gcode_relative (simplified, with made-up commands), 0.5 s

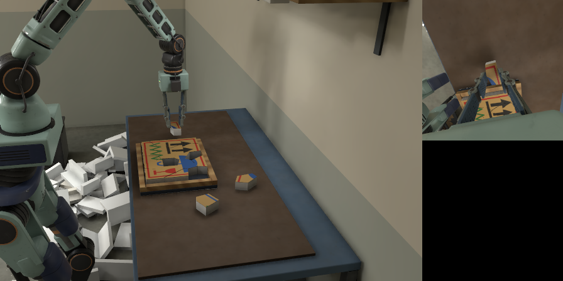R 472 216 89, 0 0 -100, 100 7 0, 32. Base. Camera 320 -1149 683, 18 88 -44, 98 -20 1

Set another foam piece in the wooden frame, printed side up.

G91 G1 X11.7 Y-103.4 Z29.8 A0.0 B0.2 C-32.1 S29.3
